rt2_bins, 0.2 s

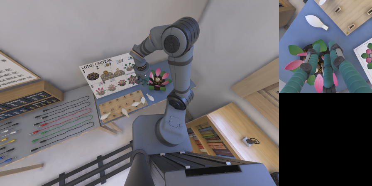R 421 82 143, 0 -20 -98, -28 94 -19, 24. Base. Head -4 61. Camera 5 164 759, 48 -3 -88, -7 -100 0

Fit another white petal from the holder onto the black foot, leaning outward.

0 96 145 121 124 128 87 208 128 128 128 128 128
